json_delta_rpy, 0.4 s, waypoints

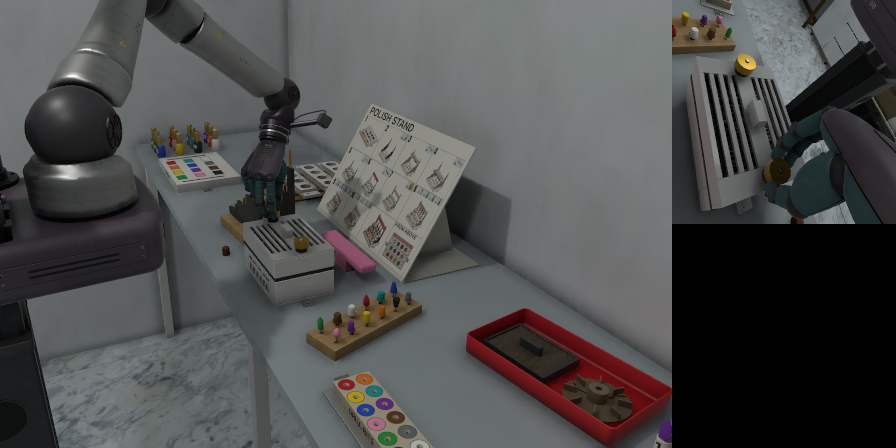R 428 204 126, 1 -1 -100, -72 -70 -1, 21, tips 15 27 125, 24 63 125, 7 63 125, -10 43 56, -22 42 51. Base. Camera -23 -860 599, 45 80 -40, 87 -49 1

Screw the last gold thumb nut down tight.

{"arm": {"position": {"x": 0.2, "y": 0.3, "z": 0.2}, "rotation": {"roll": 0.2, "pitch": 0.9, "yaw": -14.3}, "grip": 0.33, "thumb": {"thumb_x": 0.5, "thumb_y": -2.8, "thumb_z": -0.2}, "index": {"index_x": -0.3, "index_y": 6.9, "index_z": 0.1}, "middle": {"middle_x": 0.0, "middle_y": 7.5, "middle_z": 0.2}, "ring": {"ring_x": 0.0, "ring_y": -1.0, "ring_z": 4.0}, "little": {"little_x": 0.0, "little_y": -1.0, "little_z": 3.0}}, "base": {"forward": -0.1, "left": -0.1, "turn_left": 0.0}}
